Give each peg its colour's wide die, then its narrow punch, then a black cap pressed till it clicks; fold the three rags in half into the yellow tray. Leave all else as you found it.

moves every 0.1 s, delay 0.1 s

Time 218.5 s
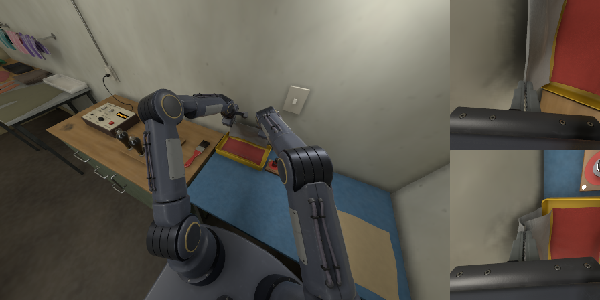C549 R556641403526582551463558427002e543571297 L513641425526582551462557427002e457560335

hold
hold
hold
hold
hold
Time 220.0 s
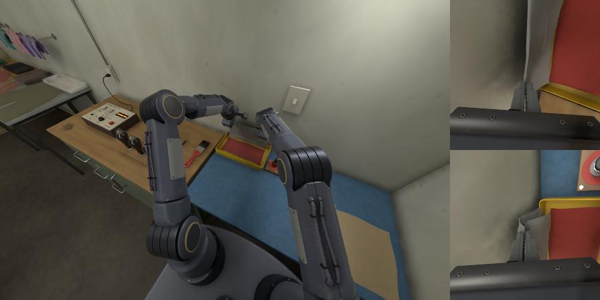C549 R555644402525584549461555426002e543573297 L513644424525584548462554425002e457561336

R496508490495500503500 L496509489495500503500
R495509487494500503500 L495510487494500503500
R494509486494500503500 L494509485495500503500
R494509486496500502500 L493509486496500502500
R494509486497500502500 L493508487496500502500
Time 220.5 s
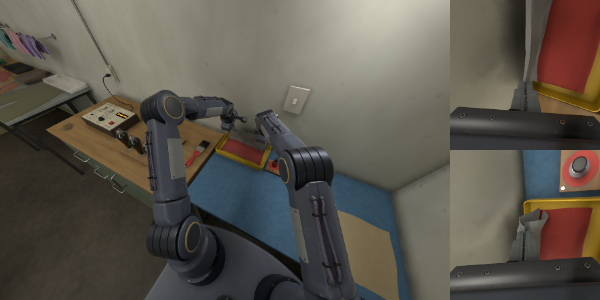C549 R553649397521589541459546421002e544573298 L510649419521589541459546421002e457562337

R494508487497500502500 L494508487497500502500
R495509488 L495508488498500501500
R496508489498500501500 L496508489498500501500
R496507490 L496507491
R496506491498500501500 L497506492499500501500
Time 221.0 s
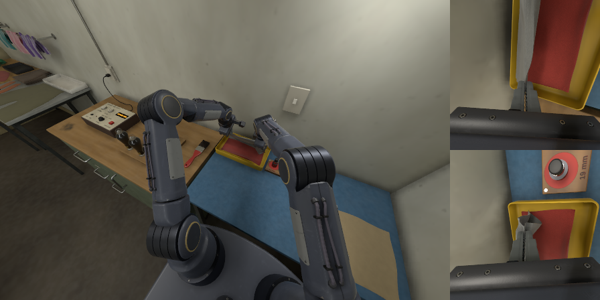C549 R550654391519591537458542419002e543571296 L507654413519591537458541419002e456561336

L498503494
L499500497
hold
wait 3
R501494498 L501493499
R501487499 L500487499499500500500
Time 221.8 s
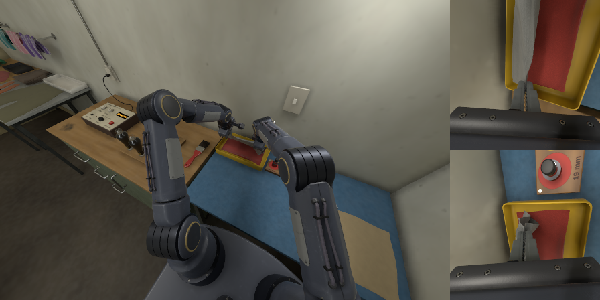C549 R549655390519592536458540419002e543570296 L506655412519591536458541419002e456561336

R501483499 L500483499
R500482498 L500482499
R500482498 L501481499499500501500
R500481498499500501500 L500481499
R500481497 L499481497499500501500
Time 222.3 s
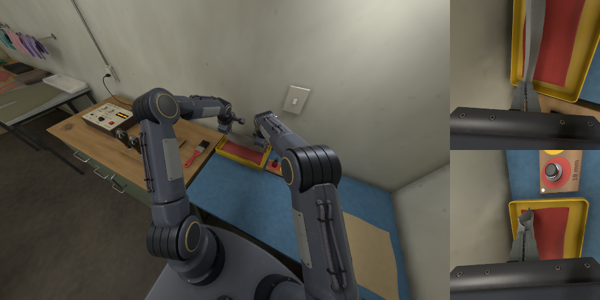C549 R549647390518592536458540419002e544568294 L506647412518592535458539418002e455559334

R499481494498500501500 L498480494499500501500
R496479489498499501500 L496478489498500501500
R494479485498500501500 L494479485498500501500
R492482482498500501500 L491482482498500501500
R490485480497500501500 L490486481498500501500
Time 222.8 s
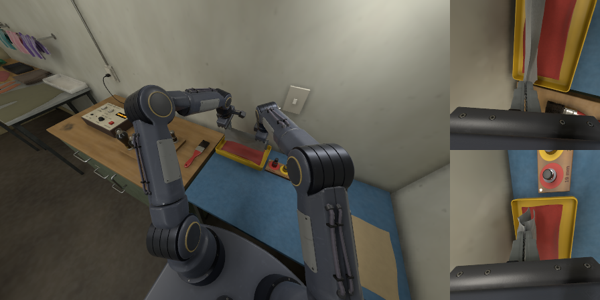C549 R547637386516593533457537417002e545563291 L505637408517593532457537417002e453554329

R490491479497500501500 L490491480497500502500
R491496479497500501500 L491495479497500502500
R490497478498500501500 L490497478497500502500
R489498477497500502500 L489498477497500501500
R489498477497500502500 L489498477497500501500
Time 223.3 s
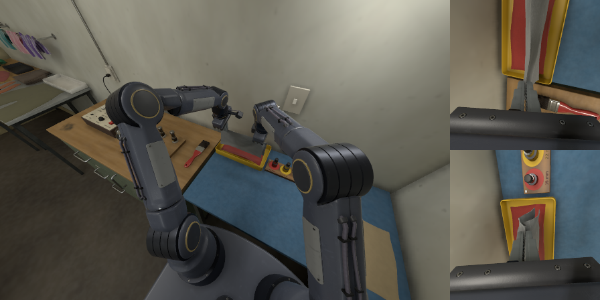C549 R541633375515595529457532416002e543554282 L499633397514595528456531416002e448548320

R490499479497500501500 L490498479498500501500
R491500480498500501500 L491499480498500502500
R492501482498500501500 L492501482498500501500
R494505485 L494505485498500501500
R494509488499500501500 L495509488
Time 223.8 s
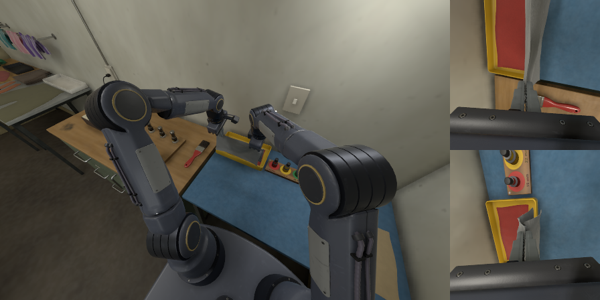C549 R536633365513596525456528414002e542550278 L494633388513596524456527414002e446545314

R496512489 L495511489499500501500
R496512490499500501500 L496511491
R498507494 L498507494
hold
hold
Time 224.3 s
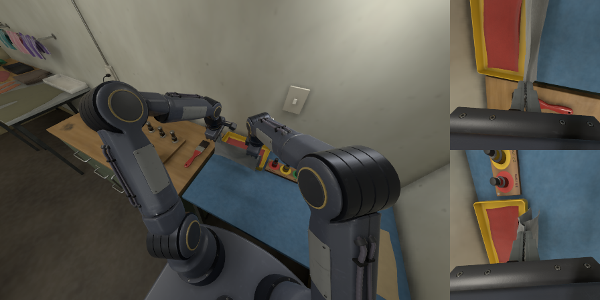C549 R534638362512597523456526414002e541550277 L492638384512597523456526414002e445545313

hold
hold
hold
hold
hold
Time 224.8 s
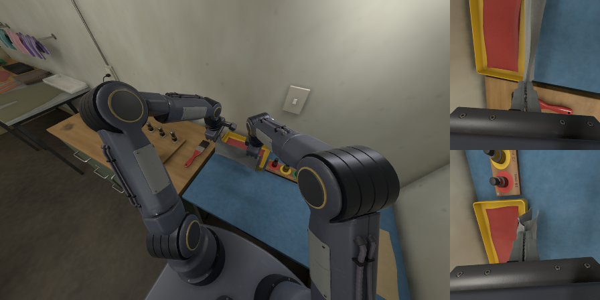C549 R534639362512597523456526414002e541550277 L492638384512597523456526414002e445545313

R502502502 L501503502
R504506505 L503506505
R505509508 L505509508
R506508509 L505508508
R507507510e505510512 L506507510
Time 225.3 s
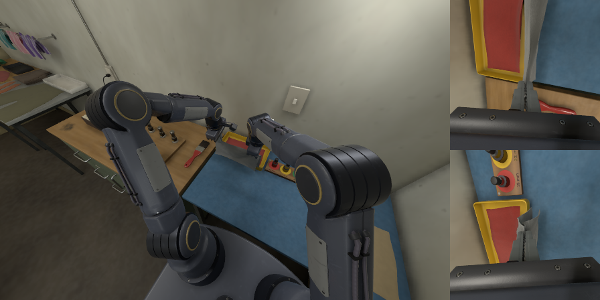C549 R536641364512597523456526414002e541552279 L493641386512597523456526414002e446546316

R507506511500501500500e505510513 L507506511
R508506513 L508505513
R508505514500500500500 L509505514
R509505515 L509504515
R509504515 L509504516
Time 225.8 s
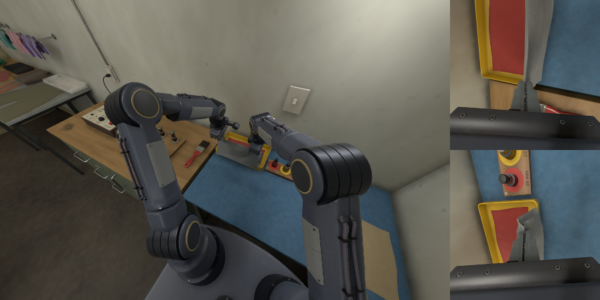C549 R540645372512597523456526414002e544559287 L497645394512597523456526414002e450552325

R509505515 L509505516
R509505515501500500500 L509506515
R509506515501500499500 L508506514501500500500
R509507514 L508506514502500499500
R509508513502500499500 L508507513
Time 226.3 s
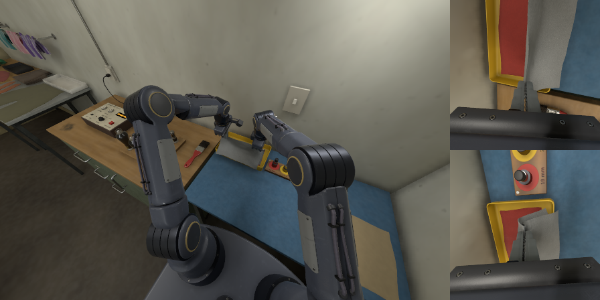C549 R544648380513596523456527414002e545566293 L501648402512597523456526414002e454557332

R508508512 L507508512
R507507511 L507507512502500500500
R506508510501500500500 L506507510
R505507509 L506506508
R505506507501500499500 L505506507501499499500
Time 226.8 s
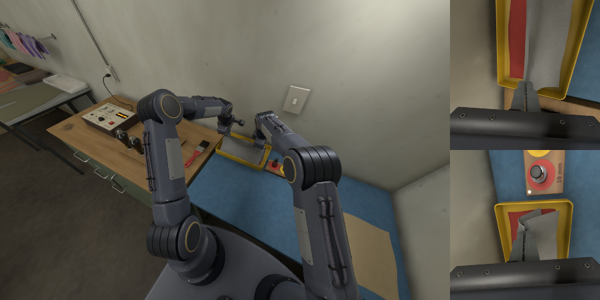C549 R547653387513596525456529415002e546572298 L504653409513596525456528415002e457562337

R504503503 L503503504
hold
L500498499
hold
hold
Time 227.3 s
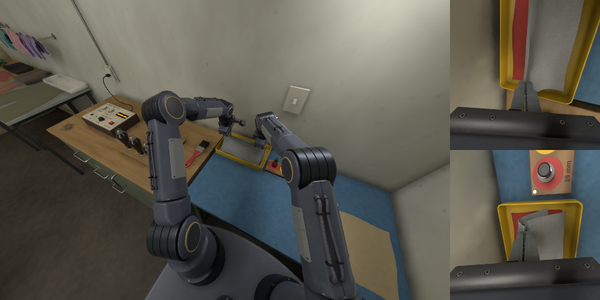C549 R549654389514596526456529415002e546574299 L505654411513596526457529415002e457563338

hold
R502502501 L502502501
R503505504501500500500 L503505504
R504508506 L505508506501501500500
R504509507501500500500 L505509506
R504511507501500500500 L505510507502500499500
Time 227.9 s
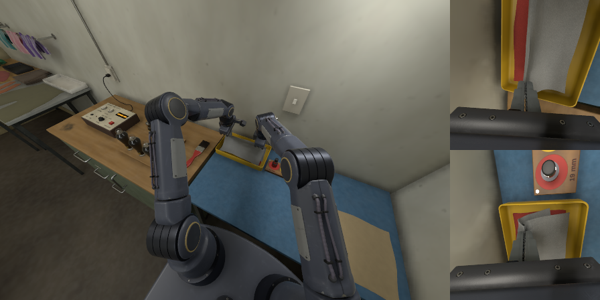C549 R550657391514595527456530415002e547577301 L507657413514595527456530415002e459566340

R504511507502500499500 L505511507502500499500
R504511506 L504511506
R505512506 L504512506501501500500
R505512506501500500500 L504512506
R504512506502500500500 L504512506501500500500
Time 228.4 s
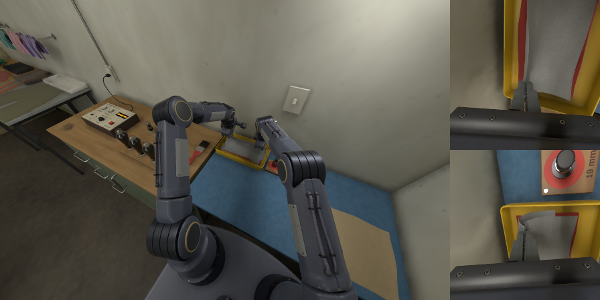C549 R552663395515595528457532416002e547584304 L509663417515595528456532416002e461571344

R503512505 L504511505
R503511503 L503511503501500499500
R503510503501500499500 L503510503
R502508503 L502508503501500500500
L502504501501500500500
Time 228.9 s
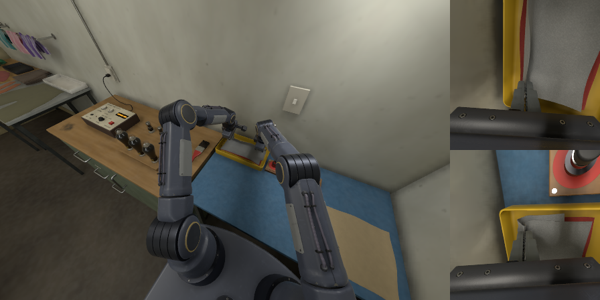C549 R553669398516594530457534417002e547589306 L511670420516594530456533416002e463575347

R501501499
hold
hold
R500496496 L499496496
R498492493 L497492493
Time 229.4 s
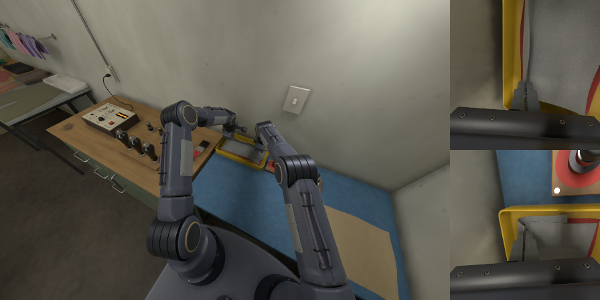C549 R553671399516594530457534417002e548590306 L511671420516594530456534417002e463575347

R497489490 L496489492
R497489490 L496488492
R497488491 L496488491501499499500
R497487491501500500500 L496486491
R497485490 L495485491
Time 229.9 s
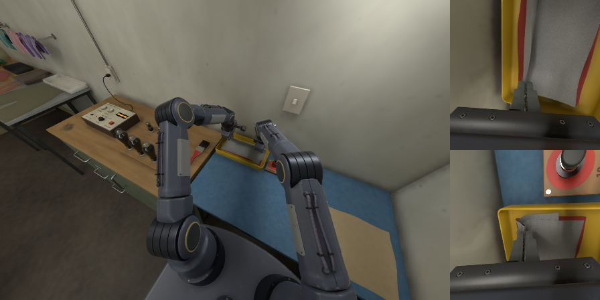C549 R552665394516594531457535417002e546581302 L509665417516594531457535417002e460569342

R496484490501500499500 L496485491501500500500
R496484491501500499500 L496484491
R497483491502500499500 L496483491502500499500
R497483490502500499500 L496482491502500499500
R497482490502500499500 L496481491503500499500
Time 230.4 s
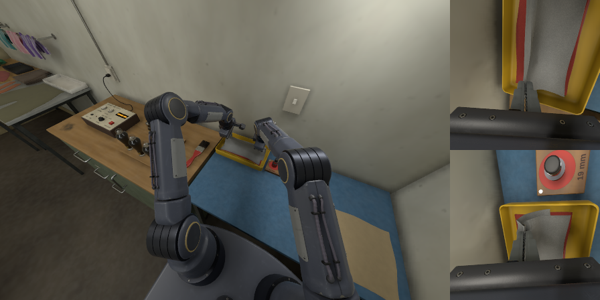C549 R550657390517593534457538418002e544572297 L506657413517593533458538418002e457562337

R497482493502500498500 L497481493503500499500
R499481495503500498500 L498482494503500498500
R500480497503500498500 L499481497503500498500
R501479499504500498500 L501479499504500498500
R502480501504500498500 L502479502504500498500
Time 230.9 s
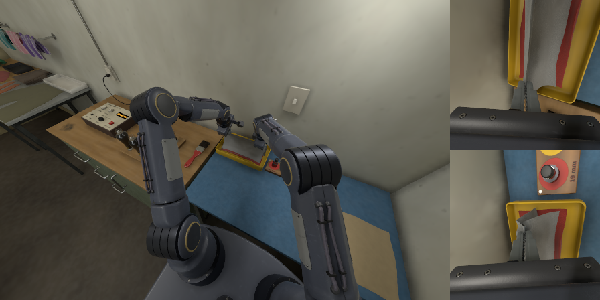C549 R549648388519590538459543419002e542565292 L505648410520590538459543420002e454556331

R503480503505500498500 L502479503504500498500
R504484504505500498500 L503484505505500498500
R504490505504500497500 L504490505505500498500
R505494507504500498500 L505495508504500498500
R506497510503500498500 L506496510503500499500
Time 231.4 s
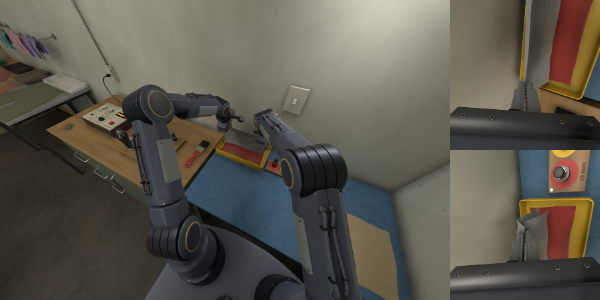C549 R550640391523586545461550423002e541563291 L507640413523586545461551423002e453555329

R507498511503500498500 L507498511503500499500
R507499511 L507498511503500499500
R504499506502500499500 L504499506502500499500
R502499501
hold
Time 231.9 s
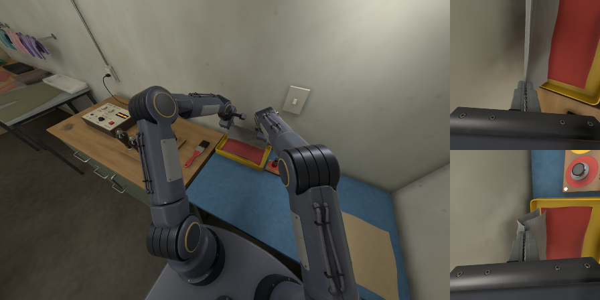C549 R552640396525584548462554425002e541566293 L509640418525584548461554425002e454556331

hold
hold
hold
hold
hold
